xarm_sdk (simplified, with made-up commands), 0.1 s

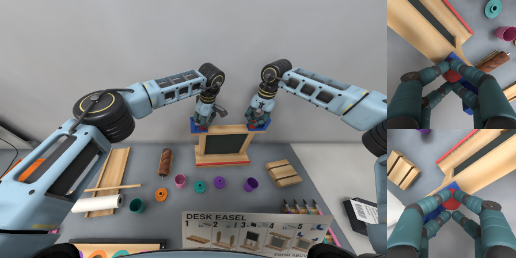R 552 -277 279, 0 -4 -100, 53 85 -4, 2, tips 20 -8 130, 19 10 131, -19 8 130, -19 -8 130. L 542 -46 275, 6 4 -100, -73 68 -2, 0, tips 22 4 129, 19 -10 130, -19 -5 131, -19 6 130. Base. Head 0 48. Camera 134 -1 689, 67 0 -75, 0 -100 0
right.set_servo_cartesian([552.2, -277.4, 279.1, -177.9, 1.3, 147.8])
right.set_gripper_position(12)
right.move_thumb(20.3, -7.7, 130.0)
right.move_index(18.6, 10.0, 130.9)
right.move_middle(-18.6, 8.0, 130.1)
right.move_ring(-18.6, -8.5, 130.3)
left.set_servo_cartesian([542.2, -45.9, 274.6, -179.0, 4.1, -133.0])
left.set_gripper_position(0)
left.move_thumb(21.9, 4.0, 129.2)
left.move_index(18.6, -10.5, 130.3)
left.move_middle(-18.6, -4.6, 130.5)
left.move_ring(-18.6, 6.4, 130.2)
base.move(0.0, 0.0, 0.0)
head.move(0.1, 48.0)

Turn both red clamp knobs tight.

right.set_servo_cartesian([551.4, -278.2, 283.3, -177.1, -0.1, 181.8])
right.set_gripper_position(104)
right.move_thumb(18.3, -15.7, 131.0)
right.move_index(18.6, 14.2, 130.9)
right.move_middle(-18.6, 14.4, 131.0)
right.move_ring(-18.6, -14.6, 131.3)
left.set_servo_cartesian([541.4, -46.9, 273.1, -178.8, 4.5, -133.0])
left.move_thumb(18.0, -5.3, 124.4)
left.move_index(18.6, 7.3, 121.5)
left.move_middle(-18.6, 12.2, 120.6)
left.move_ring(-18.6, -10.6, 121.2)
head.move(0.2, 48.0)
